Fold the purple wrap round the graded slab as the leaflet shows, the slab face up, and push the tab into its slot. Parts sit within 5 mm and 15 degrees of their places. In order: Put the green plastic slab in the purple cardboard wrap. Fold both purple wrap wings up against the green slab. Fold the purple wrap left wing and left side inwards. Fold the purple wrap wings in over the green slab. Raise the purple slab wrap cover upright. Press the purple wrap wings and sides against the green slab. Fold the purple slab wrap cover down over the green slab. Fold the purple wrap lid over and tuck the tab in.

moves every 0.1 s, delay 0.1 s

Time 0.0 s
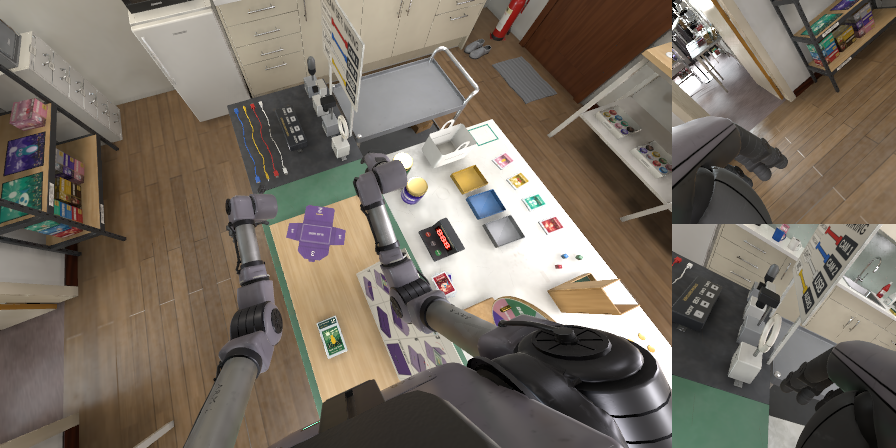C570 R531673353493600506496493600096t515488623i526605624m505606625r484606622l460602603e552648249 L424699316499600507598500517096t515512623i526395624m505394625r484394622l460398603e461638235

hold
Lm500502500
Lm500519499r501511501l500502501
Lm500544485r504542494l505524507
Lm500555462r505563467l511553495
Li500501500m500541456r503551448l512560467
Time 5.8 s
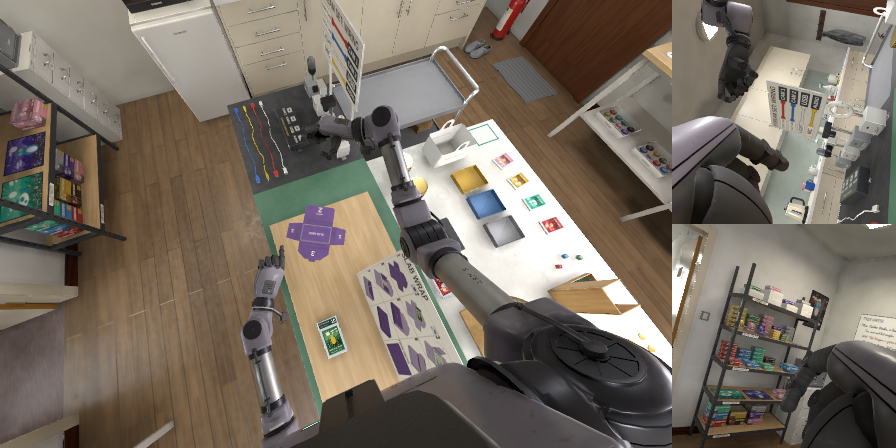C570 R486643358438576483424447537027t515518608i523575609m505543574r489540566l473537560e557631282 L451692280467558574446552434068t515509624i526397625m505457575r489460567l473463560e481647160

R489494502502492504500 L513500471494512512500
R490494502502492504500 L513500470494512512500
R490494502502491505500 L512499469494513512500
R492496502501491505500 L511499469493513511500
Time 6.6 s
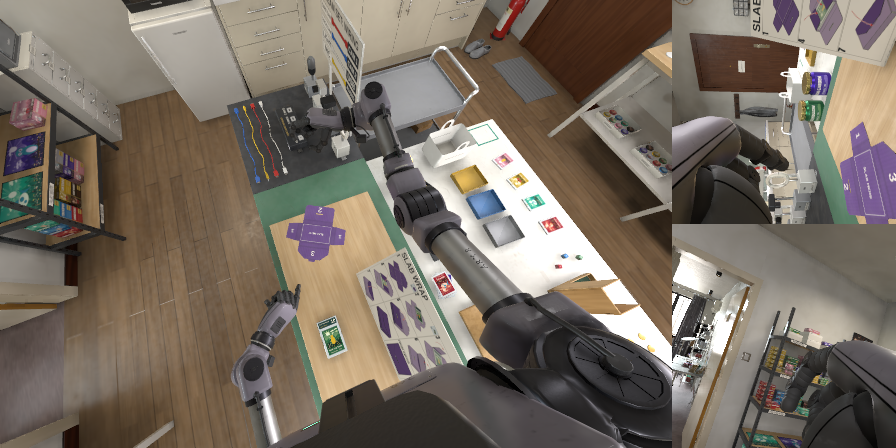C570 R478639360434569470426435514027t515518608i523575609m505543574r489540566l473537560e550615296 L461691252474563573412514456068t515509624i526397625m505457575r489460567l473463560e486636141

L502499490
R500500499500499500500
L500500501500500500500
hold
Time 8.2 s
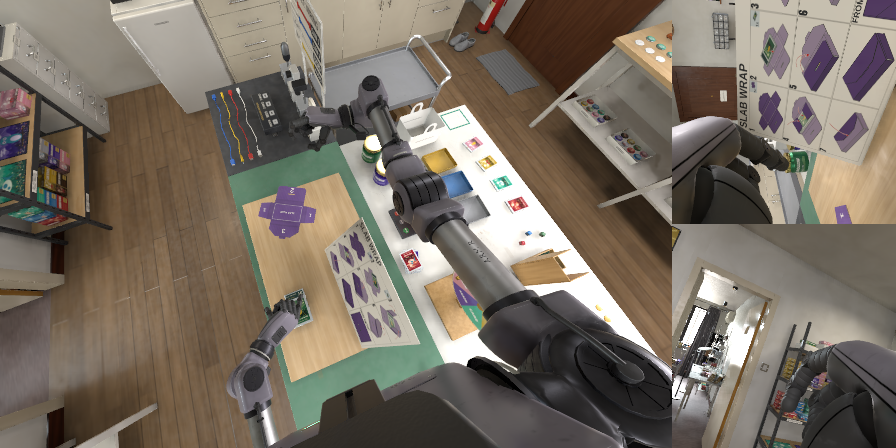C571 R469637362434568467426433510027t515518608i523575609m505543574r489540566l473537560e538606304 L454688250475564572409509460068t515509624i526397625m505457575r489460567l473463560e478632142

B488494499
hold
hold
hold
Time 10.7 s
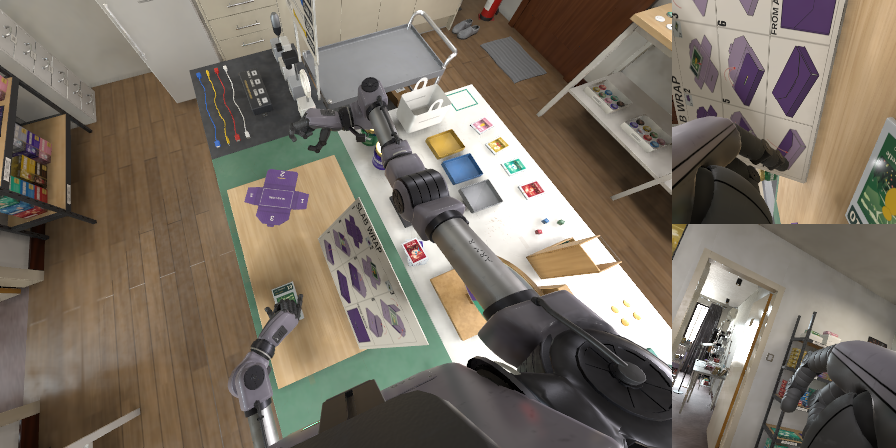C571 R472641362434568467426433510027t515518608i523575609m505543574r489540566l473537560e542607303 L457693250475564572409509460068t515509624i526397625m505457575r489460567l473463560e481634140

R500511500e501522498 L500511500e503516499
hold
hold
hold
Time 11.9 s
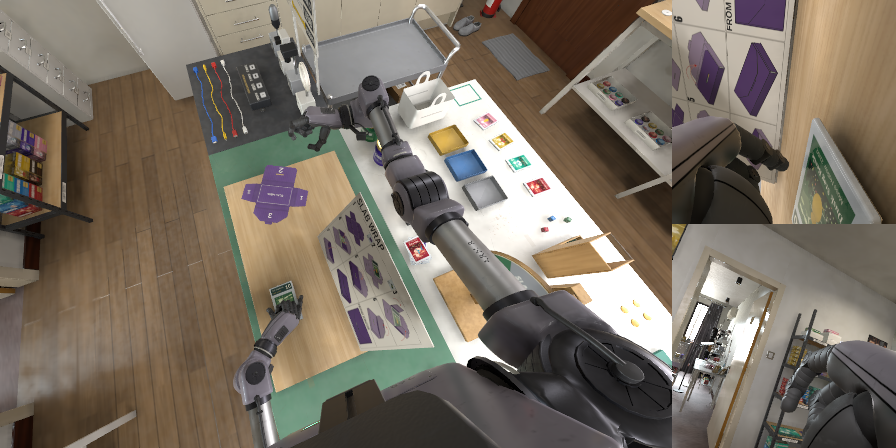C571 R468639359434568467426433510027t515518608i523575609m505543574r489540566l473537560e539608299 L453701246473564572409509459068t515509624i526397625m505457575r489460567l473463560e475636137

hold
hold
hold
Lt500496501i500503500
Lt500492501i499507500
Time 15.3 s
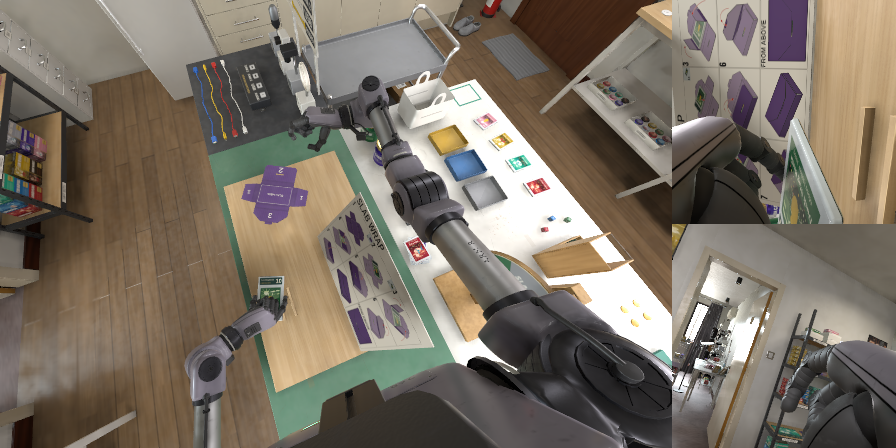C571 R468639359434568467426433510027t515518608i523575609m505543574r489540566l473537560e539608299 L443685250503564576400508497055t514502625i525409626m505456566r488458559l472461553e437638138

L492494504501511500500
L497498501
hold
hold
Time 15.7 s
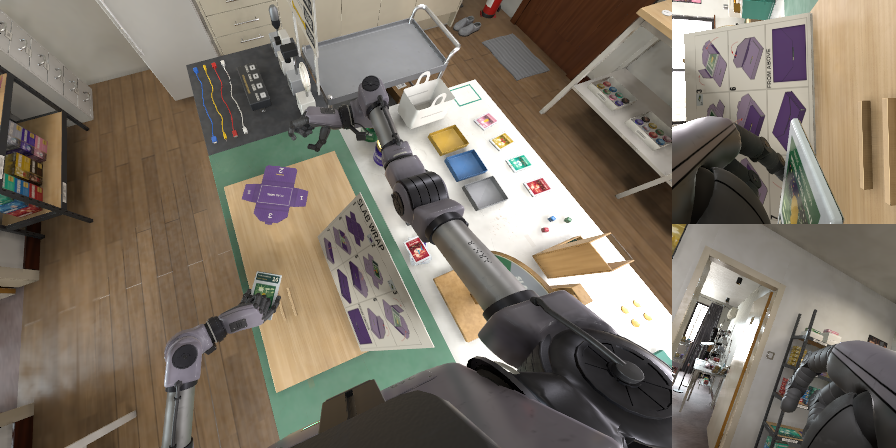C570 R468639359434568467426433510027t515518608i523575609m505543574r489540566l473537560e539608299 L440682252516564575401508514055t514502625i525409626m505456566r488458559l472461553e424636144

hold
hold
Lt501496501i500504500 B501502498
B503507492
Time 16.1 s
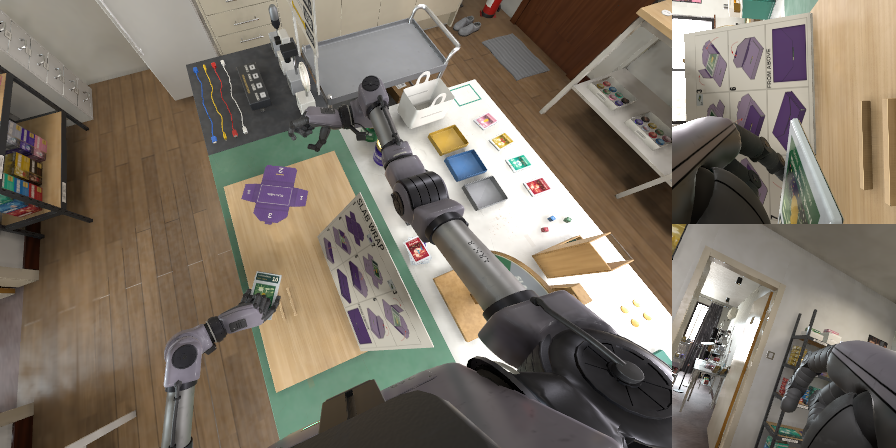C571 R468639359434568467426433510027t515518608i523575609m505543574r489540566l473537560e539608299 L440682252516564575401508514055t514502625i525409626m505456566r488458559l472461553e424636144

B506513483
B510520473
B513526464
B516533456
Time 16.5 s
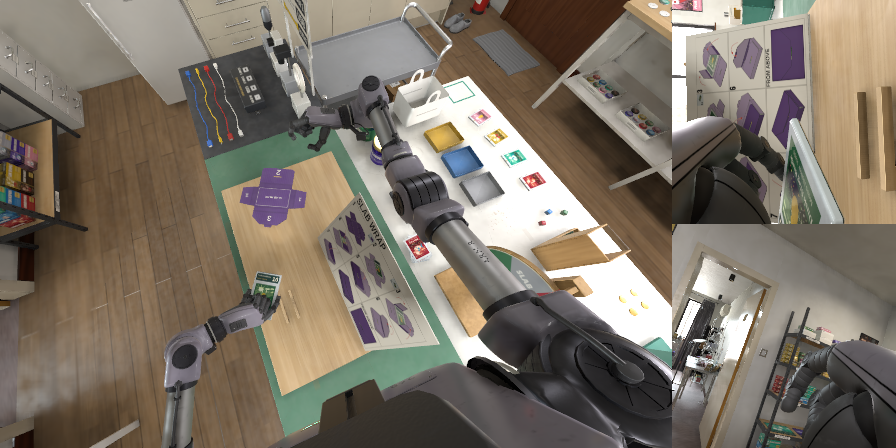C571 R474638361434568468426433511027t515518608i523575609m505543574r489540566l473537560e543607300 L443681255517564575402508516055t515503625i525409626m505456566r488458559l472461553e425635147

B519538449
R499500500 B521543442
B524547436
B527551431
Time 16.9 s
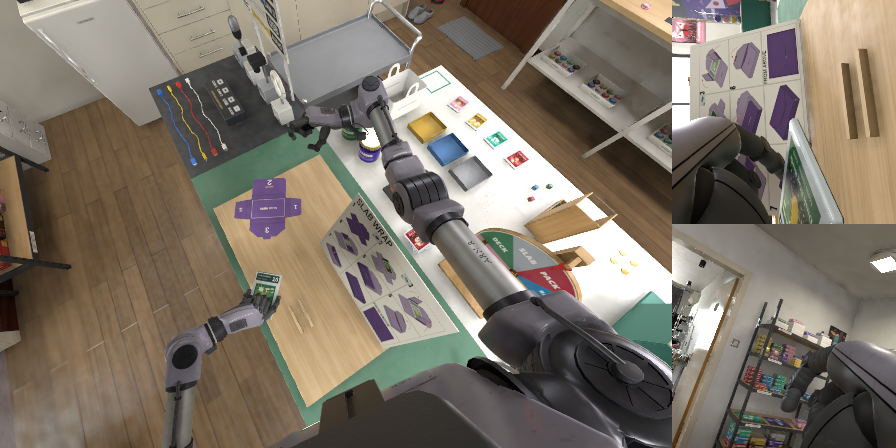C571 R475637364433568469427433512027t515518608i523575609m505543574r489540566l473537560e544606303 L444679258518564575402508517055t515502625i525409626m505456566r488458559l472461553e425634151

B528554426
B530557421
B530557421
B531558420
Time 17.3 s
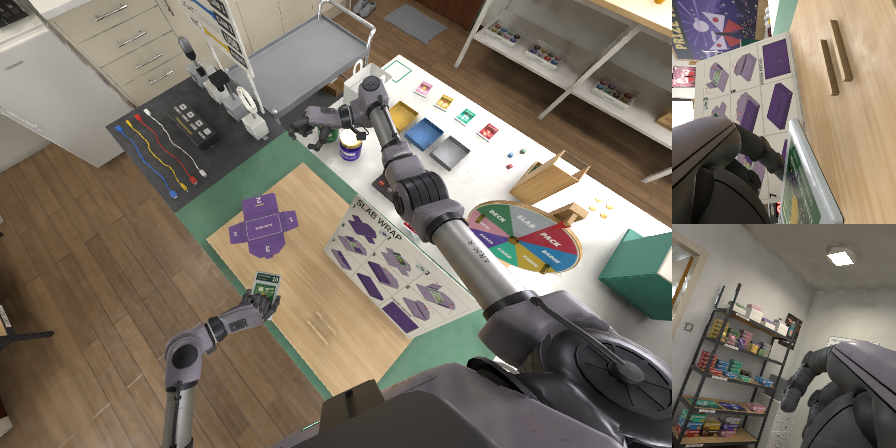C571 R473634365433568470427433513027t515518608i523575609m505543574r489540566l473537560e542603303 L441677259519564575402508517055t515502625i525409626m505456566r488458559l472461553e422632152

B531558420
B531557422
B530556424
B529555425
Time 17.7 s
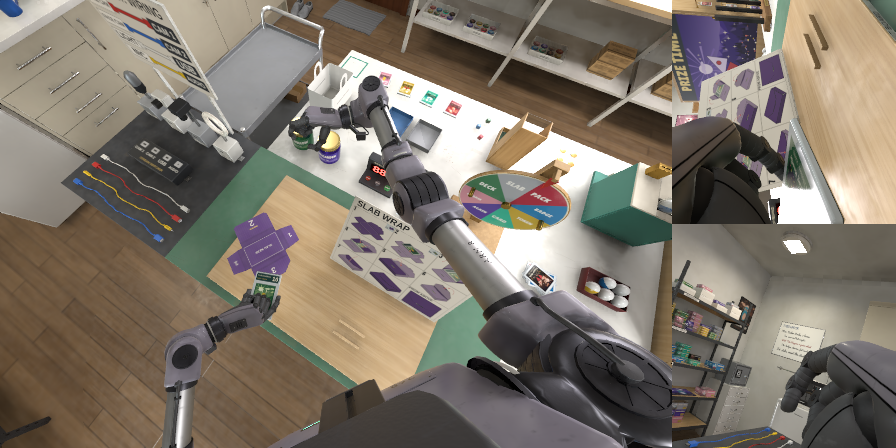C570 R475638365433568469427433513027t515518608i523575609m505543574r489540566l473537560e544608304 L443681259518564575402508517055t515502625i525409626m505456566r488458559l472461553e423636152

B527552429
B525548434
B522542442
L502500500 B519539447
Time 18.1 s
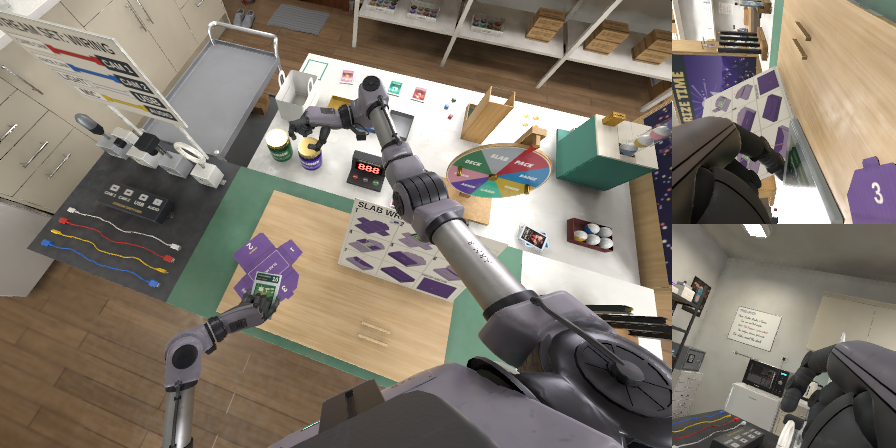C570 R474638362433568469427433512027t515518608i523575609m505543574r489540566l473537560e544607301 L443681256518564575402508516055t515502625i525409626m505456566r488458559l472461553e425635148

B516533455
B513528462
B510521471
B507515480
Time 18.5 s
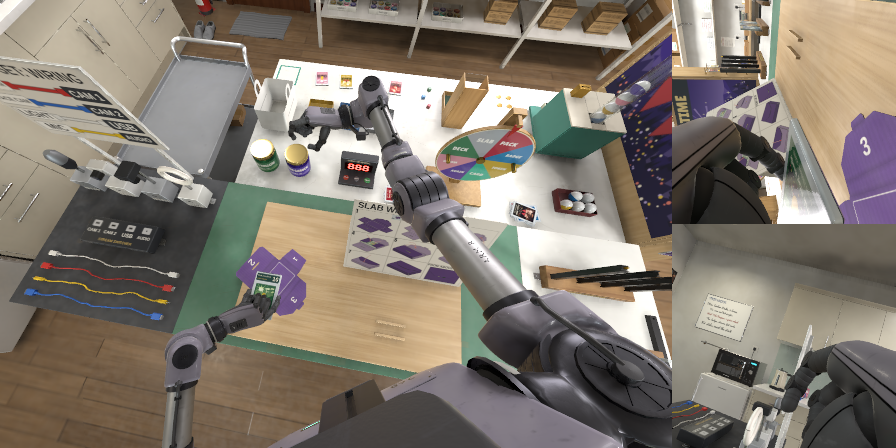C571 R474643359434568468426433511027t515518608i523575609m505543574r489540566l473537560e544612298 L443686252517564575402508516055t515502625i525409626m505456566r488458559l472461553e426641145

B503508490
hold
hold
hold
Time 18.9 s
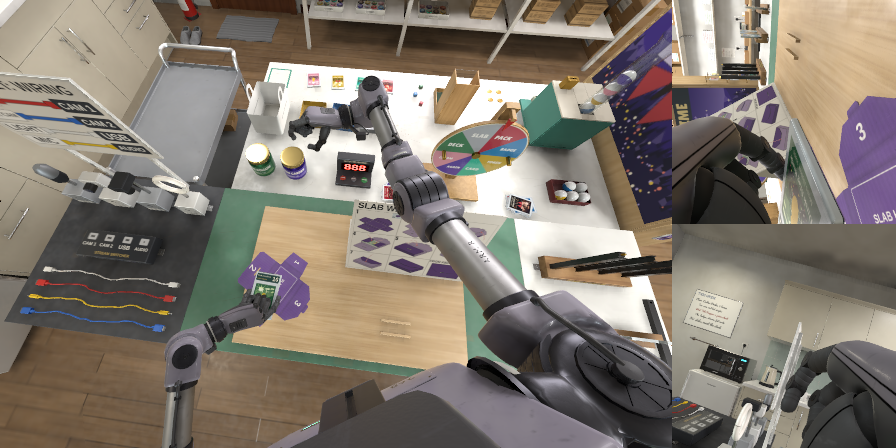C570 R473637365434568467426433510027t515518608i523575609m505543574r489540566l473537560e544606306 L444680258516564575401508514055t515502625i525409626m505456566r488458559l472461553e429635150

hold
hold
hold
L500504503500506500500
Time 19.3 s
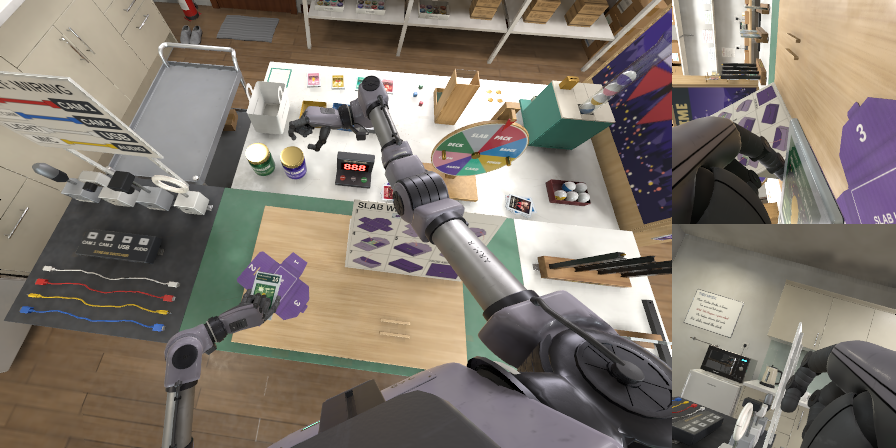C570 R473637365434568467426433510027t515518608i523575609m505543574r489540566l473537560e544606306 L444680258516564575401508514055t515502625i525409626m505456566r488458559l472461553e429635150

L501508507500512500500
L501511511500514500500
L502514511500515500500
L502516510499514500500
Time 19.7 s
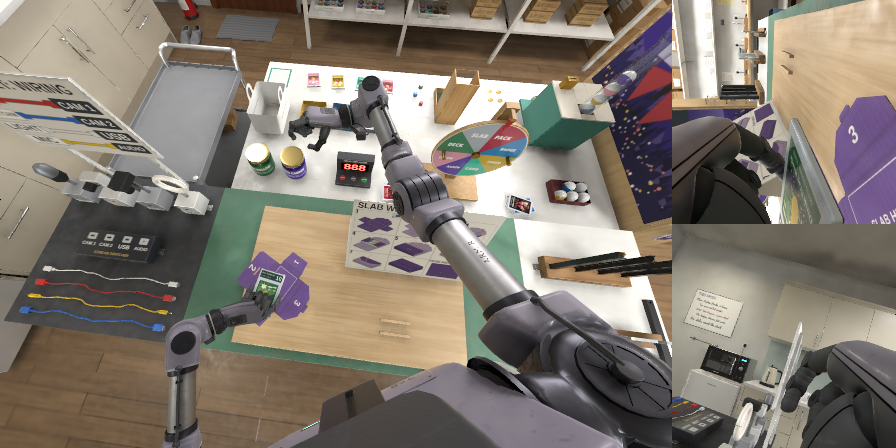C570 R473637365434568467426433510027t515518608i523575609m505543574r489540566l473537560e544606306 L445683261527564572404508528055t515502625i525409626m505456566r488458559l472461553e430640159

L502518511499514500500
L501521511499514500500
L501523509499513501500
L501515505499508501500
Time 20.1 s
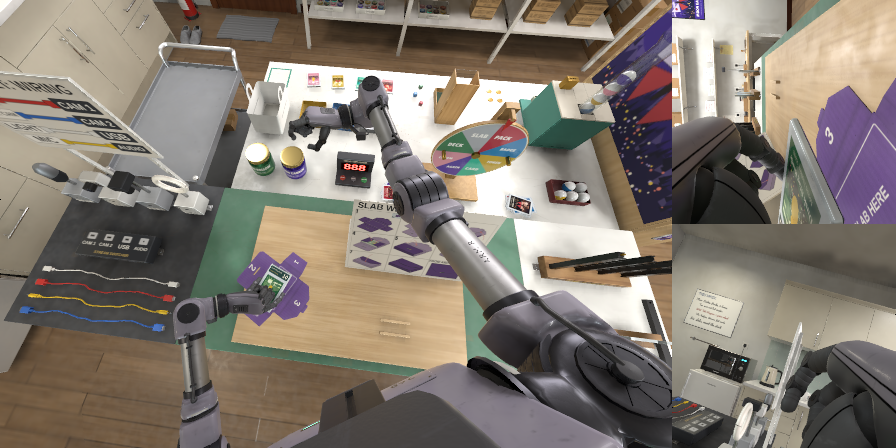C570 R473637365434568467426433510027t515518608i523575609m505543574r489540566l473537560e544606306 L446691265542564565413509548055t515502625i525409626m505456566r488458559l472461553e435647175

L501505501500503500500
hold
hold
L500509499500501500500
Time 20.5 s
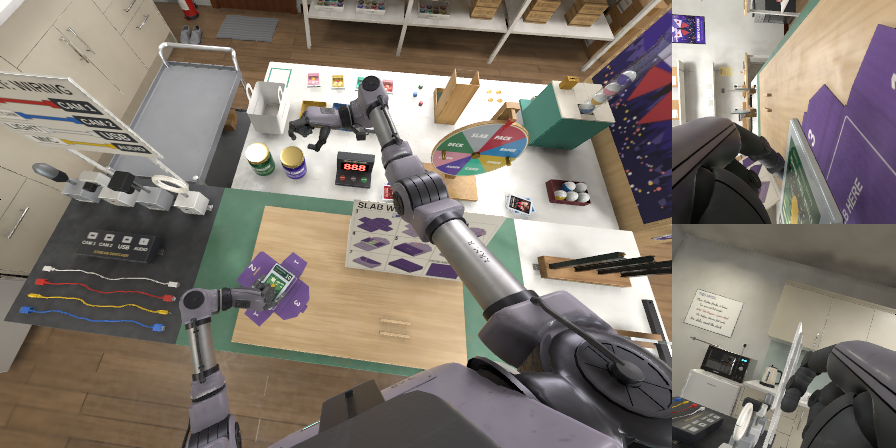C570 R473637365434568467426433510027t515518608i523575609m505543574r489540566l473537560e544606306 L447695266547564561417509554055t515502625i525409626m505456566r488458559l472461553e437648181

L500519497500502500500
L500518498
L499513499
L499509500
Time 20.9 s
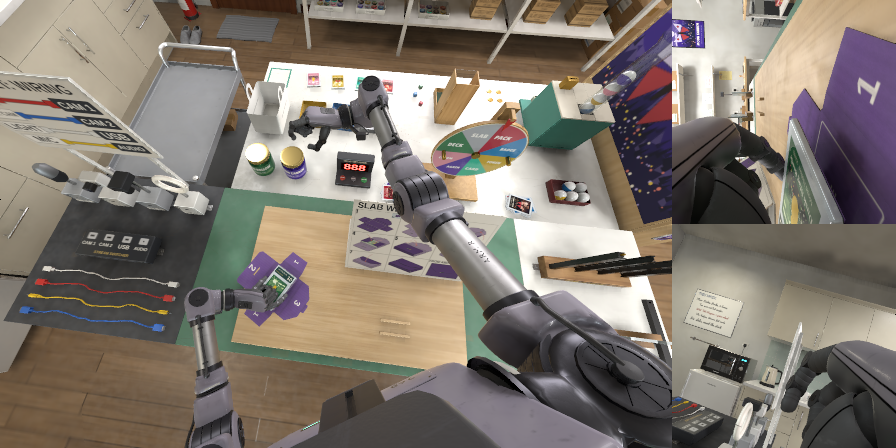C570 R473637365434568467426433510027t515518608i523575609m505543574r489540566l473537560e544606306 L447701265548564560418509556055t515502625i525409626m505456566r488458559l472461553e438649183

L500507500
hold
L500501500
hold
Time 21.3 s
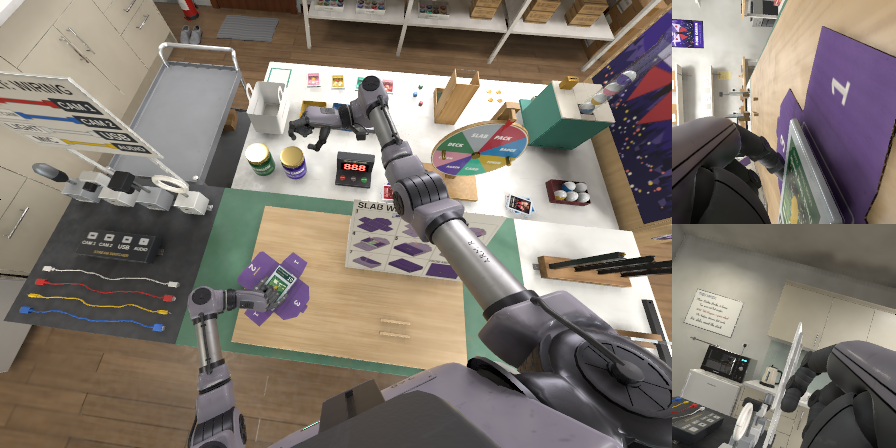C570 R473637365434568467426433510027t515518608i523575609m505543574r489540566l473537560e544606306 L447704265548564561418509556055t514502625i525409626m505456566r488458559l472461553e439649184

hold
Lt500498500i500502500
Lt501500500i500501500
Lt500501500i500499500
hold
Lt500501500i500498500
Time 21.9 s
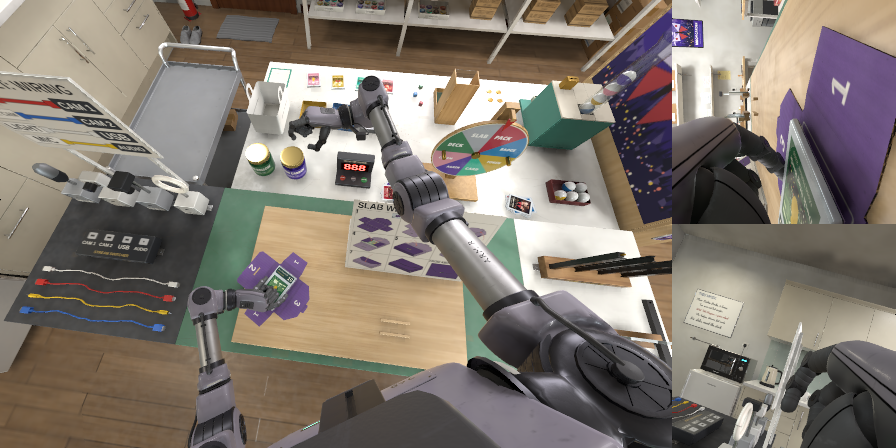C570 R473637365434568467426433510027t515518608i523575609m505543574r489540566l473537560e544606306 L447704265548564560417509556057t514504625i525409626m505456566r488458559l472461553e439649184

Lt500501500i500498500
Lt501505499i501493500
Lt501507499i501488499m500501504r500501503l500501503
Li501488498m500501505r500501505l500501504
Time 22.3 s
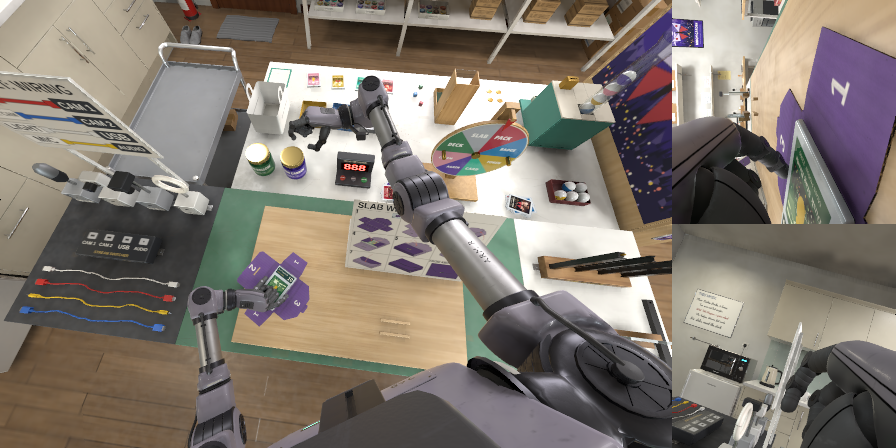C570 R473637365434568467426433510027t515518608i523575609m505543574r489540566l473537560e544606306 L447704265548564560417509556062t514506624i525403626m505456566r488458559l472461553e439649184

Lt501506498i500496499m500500506r500501505l500501504
Lm500500504r500501504l500501503
Lt501504499i500501500l500501502
Lt501502500
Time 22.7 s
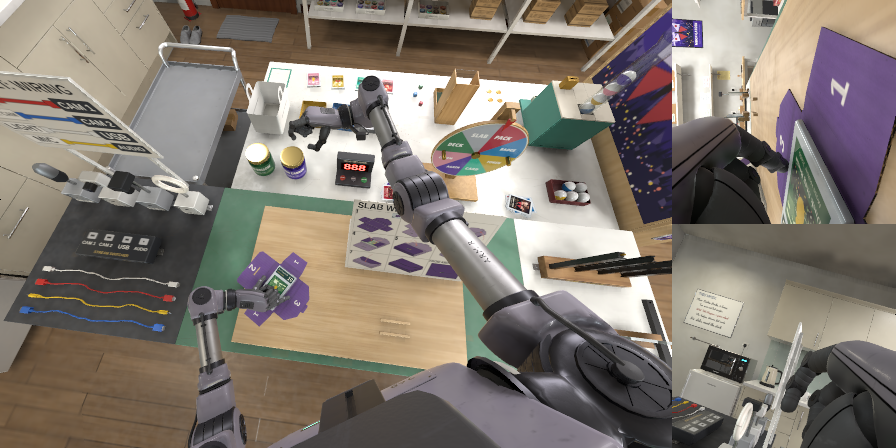C570 R473637365434568467426433510027t515518608i523575609m505543574r489540566l473537560e544606306 L447704265548564560417509556070t515513622i525400626m505456573r489460565l473462558e439649184

L500499500t500499500m500500501l500500501
L500498500t500498501
L500497500
L500493500t500499501
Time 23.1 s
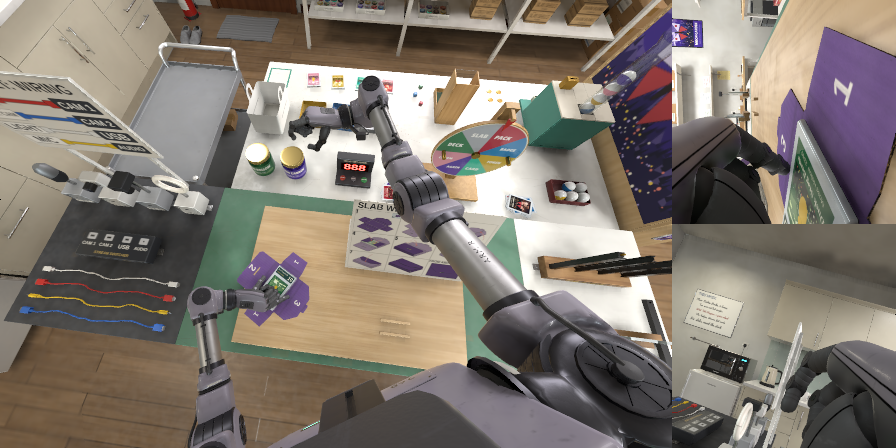C570 R473637365434568467426433510027t515518608i523575609m505543574r489540566l473537560e544606306 L447704265548564560417509556069t515513623i525401627m505457574r489460566l473462559e439649184

L500485500t500498501
L500475500
L500464500t500498501
L500467500
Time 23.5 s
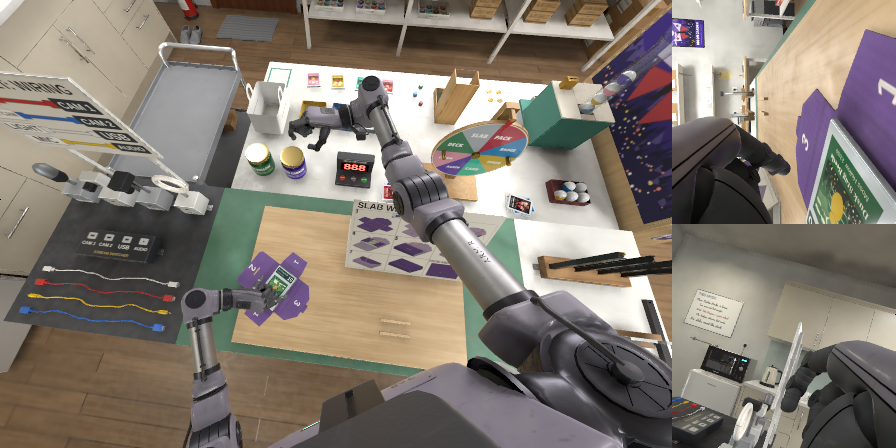C570 R473637365434568467426433510027t515518608i523575609m505543574r489540566l473537560e544606306 L447695265547564560417508556067t515511624i525401627m505457574r489460566l473462559e437648181

L500484500
hold
L500500500
hold
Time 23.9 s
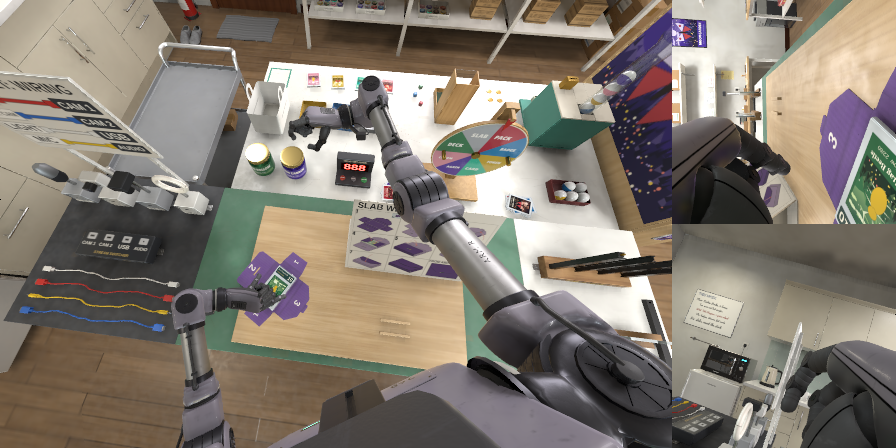C570 R473637365434568467426433510027t515518608i523575609m505543574r489540566l473537560e544606306 L447689265547564560417509556066t515510624i525401627m505457574r489460566l473462559e435647179

B498499504
B493498516
B486496532
B479494546
